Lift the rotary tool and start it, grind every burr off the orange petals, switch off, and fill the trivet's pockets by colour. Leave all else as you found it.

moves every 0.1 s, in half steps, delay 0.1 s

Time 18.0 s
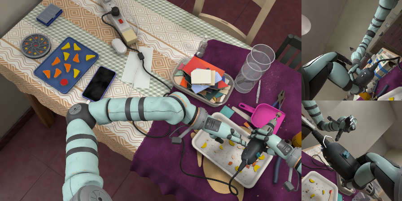C564 R604744332454580540448440561029t510514605i518557607m502554606e652716231 L581725323566573482436568536045t513500604i513422606m505463562e471736343

hold
hold
hold
hold
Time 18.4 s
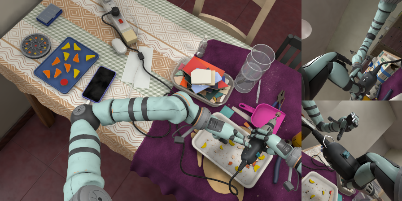C564 R603744332455580540448440560029t510514605i518557607m502554606e652716231 L582724322567572482437568538045t513500604i513422606m505463562e471736343

hold
L497498500
R496494498
hold
hold
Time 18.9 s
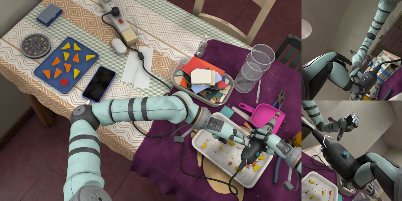C564 R603744332454580540448440560029t510514605i518557607m502554606e652716231 L582725323567572482437568537045t513500604i513422606m505463562e471736343

hold
L505510493500500494500
L515524490501498492500
R499494498 L527534485501498489500
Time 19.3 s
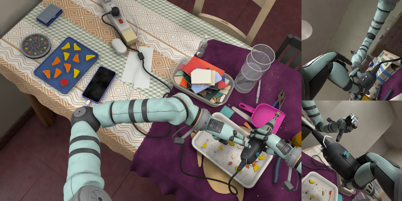C564 R603744332454580540448440560029t510514605i518557607m502554606e652716231 L583727322569570482439570537045t513500604i513422606m505463562e472738342

L533542483501498486500
L530536485501498489500
L522524489
L519518492
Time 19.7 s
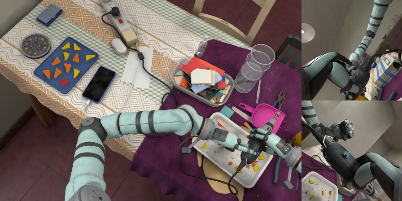C564 R603744332454580540448440560029t510514605i518557607m502554606e652716231 L590736319575564483444574537045t513500604i513422606m505463562e477749337

L519514492
L516510494
L510506497
L505502496
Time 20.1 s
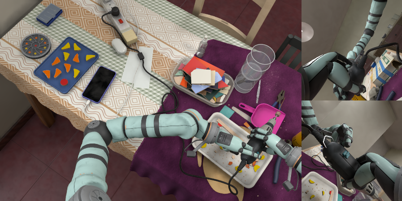C564 R603744332454580540448440560029t510514605i518557607m502554606e652716231 L594739319575564483444574537045t513500604i513422606m505463562e480751336

hold
hold
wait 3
L497494497
hold
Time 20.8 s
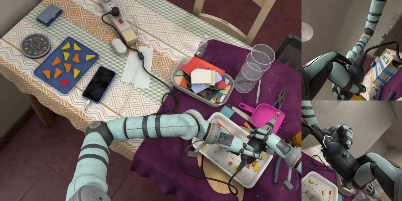C564 R603744332454580540448440560029t510514605i518557607m502554606e652716231 L594739318575564483444574537045t513500604i513422606m505463562e481751336

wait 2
Lt500493500i500504499
Lt500488500i500510499
Lt500492500i500506500
Lt500494500i500505500m500500499
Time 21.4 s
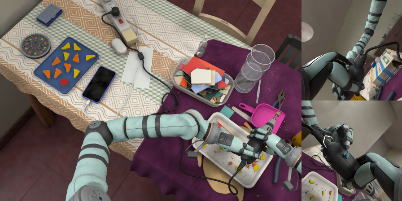C564 R603744332454580540448440560029t510514605i518557607m502554606e652716231 L594739318575564483444574537034t513492604i513428605m505463562e481751336

Lt500501500i500503500m499500500
Lt500501500i500502500
Lt500496500i500506500m500500499
Lt500498500i500502500m501500500
Lt500497500i500503500
Lt500499500i500499500m500500501
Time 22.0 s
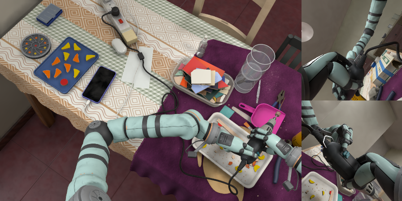C564 R603744332454580540448440560029t510514605i518557607m502554606e652716231 L594739318575564483444574537027t513488604i513434605m505463562e481751336

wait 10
L500496500
L503496503
L504498505
L504498507
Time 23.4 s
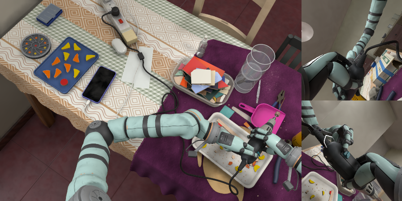C564 R603744332454580540448440560029t510514605i518557607m502554606e652716231 L595739319575564483444574537027t513488604i513434605m505463563e481751336

L505498509
L506498508i499500500
L505498506
L506498508
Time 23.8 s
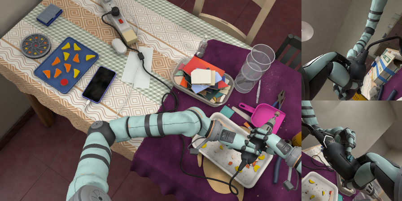C564 R603744332454580540448440560029t509514605i518557607m502554606e652716231 L596739321575564483444574537027t513488604i513433605m505463563e483751336

L506498508i499501500
L506498508
L505498506
L503498503i499502500
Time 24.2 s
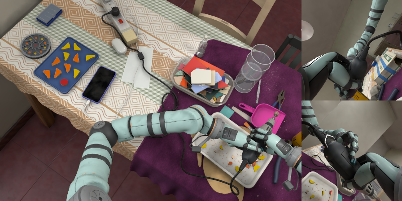C564 R603744332454580540448440560029t509514605i517557607m502554606e652716231 L598739323575564483444574537027t513488604i513432605m505463563e485751335

hold
hold
Li499503500
hold
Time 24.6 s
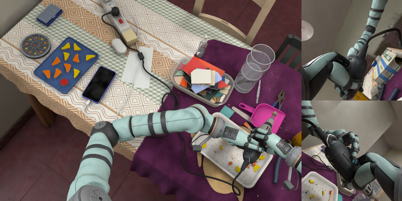C564 R603744332454580539448440560029t509514605i517557607m502554607e652716231 L599739323575564483445575537028t513488604i513432605m505463563e485751335

hold
Lt499506500i498496500
Lt499512500i498489500
Lt500512500i498486499
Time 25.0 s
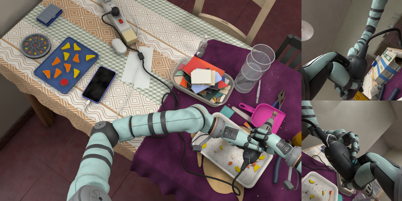C564 R603744332454580539448440560029t509514605i517556607m502554607e652716231 L599739323575564483445575537029t513489604i513432605m505463563e485751335

Rt505515499 Li498488499
Li500496500
Rt505515498 Li501501500
Rm500495498 Li502503500
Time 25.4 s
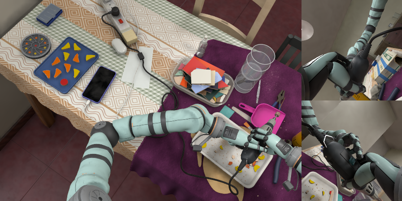C564 R603744332454580540448440560029t511514605i518556607m502553606e652716231 L599739324575564483444574537048t513501604i511418605m505463563e485751335

Rt503515498
Rt501515498
hold
L490490501
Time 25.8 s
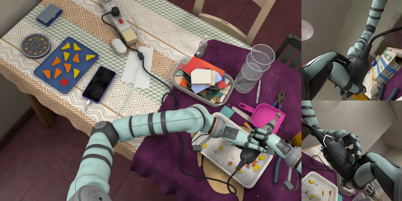C564 R603744332454580540448440560028t511514605i518556607m502553606e652716231 L599739323575564483444574537046t513501604i513420605m505463563e485751335

L477478504
L467470504
L466468503
L473476502
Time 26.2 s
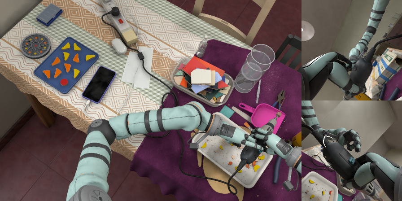C564 R603744332454580540448440560028t511514605i518556607m502553606e652716231 L594735325575564483444574537046t513501604i513420605m505463563e480749337

L487488500
hold
hold
hold
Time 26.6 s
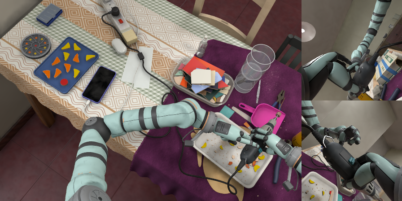C564 R603744332454580540448440560028t511514605i518556607m502553606e652716231 L592733325575564483444574537046t513501604i513420605m505463563e479748338

hold
hold
hold
hold
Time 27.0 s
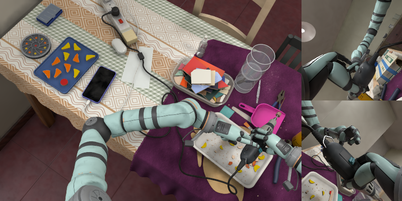C564 R603744332454580540448440560028t511514605i518556607m502553606e652716231 L592733325575564483444574537046t513501604i513420605m505463563e479748338

hold
hold
hold
hold
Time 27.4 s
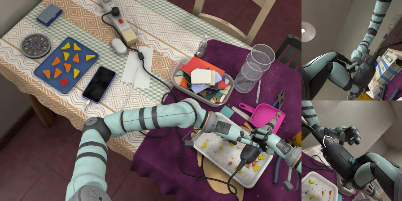C564 R603744332454580540448440560028t511514605i518556607m502553606e652716231 L592733325575564483444574537046t513501604i513420605m505463563e479748338

hold
hold
hold
hold
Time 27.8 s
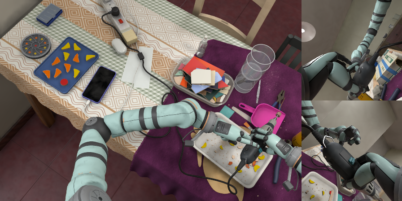C564 R603744332454580540448440560028t511514605i518556607m502553606e652716231 L592733325575564483444574537046t513501604i513420605m505463563e479748338

hold
hold
hold
hold
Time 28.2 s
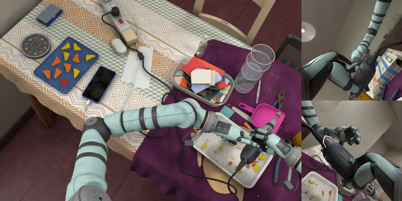C564 R603744332454580540448440560028t511514605i518556607m502553606e652716231 L592733325575564483444574537046t513501604i513420605m505463563e479748338

hold
hold
hold
hold
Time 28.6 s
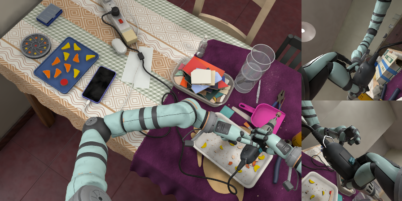C564 R603744332454580540448440560028t511514605i518556607m502553606e652716231 L592733325575564483444574537046t513501604i513420605m505463563e479748338

hold
hold
hold
hold
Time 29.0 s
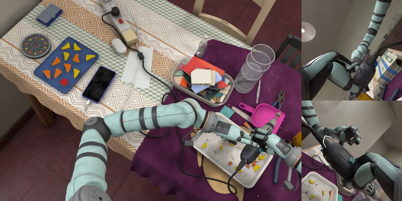C564 R603744332454580540448440560028t511514605i518556607m502553606e652716231 L592733325575564483444574537046t513501604i513420605m505463563e479748338

hold
hold
L482492507t500495500i500507500
L466490518t500489500i500513500
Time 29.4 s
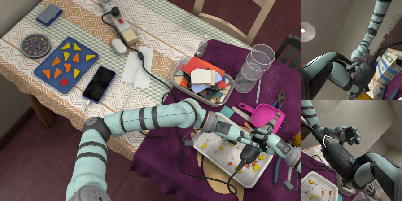C564 R603744332454580540448440560028t511514605i518556607m502553606e652716231 L591733325575564483444574537046t513501604i513421605m505463563e478748338

L451490529t500488500i500514500
L442488534t500489500i500512500
L446488530t500491500i500505500
L460490524t500497500
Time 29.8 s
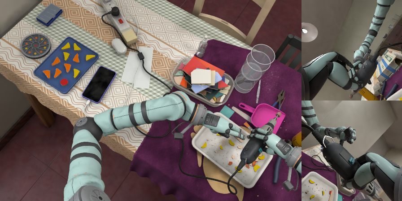C564 R603744332454580540448440560028t511514605i518556607m502553606e652716231 L582732331575564483444574537027t513489604i513435605m505463563e471748337

L478494511t501494499i501509499m500500499
L493496501t500501500i500502500m500501500
L500496497t500497500i500503500m500501500
Lt500484497i501513497m500500498
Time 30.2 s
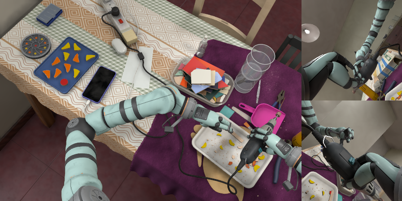C564 R603744332454580540448440560028t511514605i518556607m502553606e652716231 L577731335575564483444574537019t513484604i513441605m505464562e467747337

Lt499499500i499499500m500499500
Lt499502501i499495501
L499498498t500507501m500500501
L495502504503498500500
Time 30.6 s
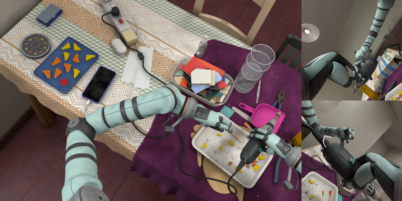C564 R603744332454580540448440560028t511514605i518556607m502553606e652716231 L577731335575564483444574537013t512479604i513443605m505463562e467747337

L493510516508492501500
L489520530517486504500
L481530545522482507500
L472538560527478511500e474498494
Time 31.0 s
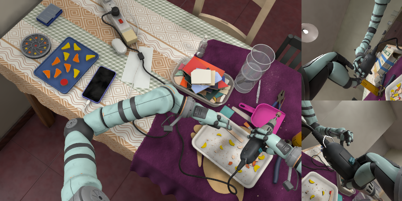C564 R603744332454580540448440560028t511514605i518556607m502553606e652716231 L575735341574567494440570539018t513482604i513439605m505463562e463747336

L463544574536472514500e468496493
L452546588544468518500e459490492
L437548598549466521500e455486491
L420546607556466526500
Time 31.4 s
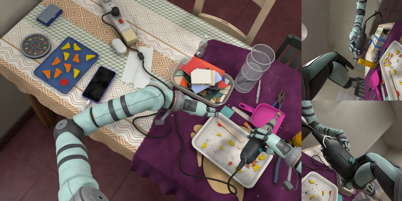C564 R603744332454580540448440560028t511514605i518556607m502553606e652716231 L566746360564571529424550542018t513482604i513439605m505463562e454745334

L403540614564466532500
L388530619571466537500
L374514617576468543500e443466483
L362496609581470549500e443456483
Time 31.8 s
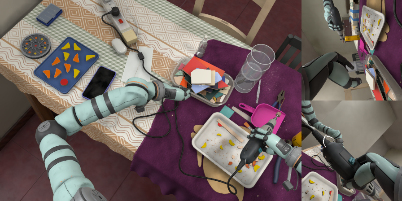C564 R603744332454580540448440560028t511514605i518556607m502553606e652716231 L547753384539561569409516538018t513482604i513439605m505463562e445741331

L356478599583476558500e446454480
L357462588585480567500e451452479
L359450575587484575500e458446481
L366440561587490587500e459438480
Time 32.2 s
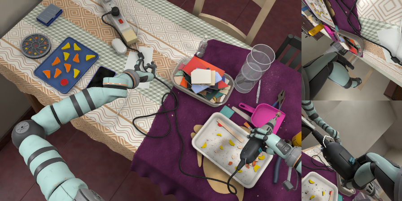C564 R603744332455580540448440560028t511514605i518556607m502553606e652716231 L512747410505508600413452508018t513482604i513439605m505463562e429727325

L379434545583496598500e465430480
L394432530581498607500e474428482
L411432518577504613500e483426483
L431434506573510617500e491422487
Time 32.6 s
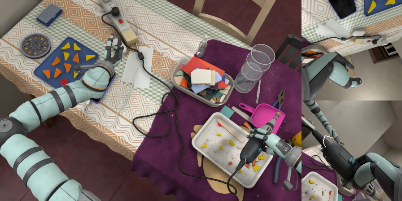C564 R603744332455580540448440560028t511514605i518556607m502553606e652716231 L487732419521455587467413462018t513482604i513439605m505463562e422709321

L452444493570516619500e501418489
L472456482565522620500
L488474476557528620500
L497490471550532618500
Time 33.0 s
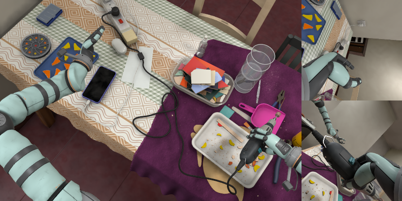C564 R603744332455580540448440560028t511514605i518556607m502553606e652716231 L480722417575462555528444422018t513482604i513439605m505463562e424690318

L497508466545538614500
L495520463538542612500
L489532462531542608500
L479538463526542601500
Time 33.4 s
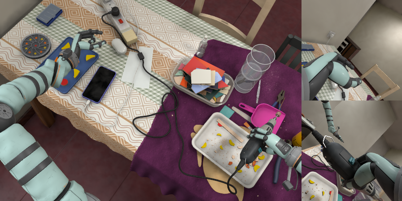C564 R603744332455580540448440560028t511514605i518556607m502553606e652716231 L480728410593526526526501404018t513482604i513439605m505463562e431676317

L469538463518542595500
L460534466513542589500e548458504
L457530468509540582500e542468503
L453522472507536573500e542472506
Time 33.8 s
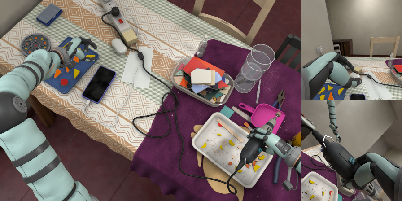C564 R603744332455580540448440561028t511514605i518556607m502553606e652716231 L471739402559580508486520403018t513482604i513439605m505463562e441667317

L452516478503532566500e542476506
L455510481501528557500e538482507
L460504484499524545500e535486507
L468498487499518535500e529490507
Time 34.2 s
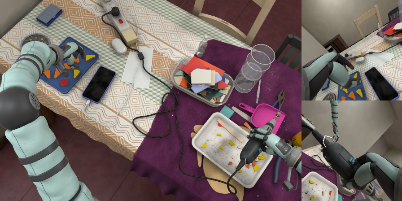C564 R603744332455580540448440560028t511514605i518556607m502553606e652716231 L459744398518598501457509410018t513482604i513439605m505463562e448662318

L475498489499512527500e521494506
L484496493500508518500
hold
L499496496
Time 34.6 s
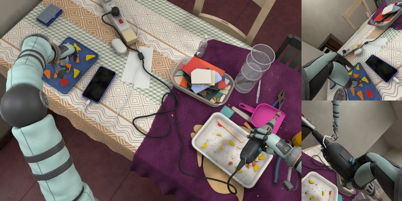C564 R603744332455580540448440560028t511514605i518556607m502553606e652716231 L454744397501600500449500414018t513482604i513439605m505463562e451661318

hold
hold
hold
hold
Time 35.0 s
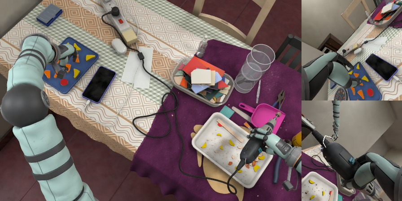C564 R603744332455580540448440561028t511514605i518556607m502553606e652716231 L454744397500600500449500414018t513482604i513439605m505463562e451660318

L500496494
L502496493
hold
L500494497
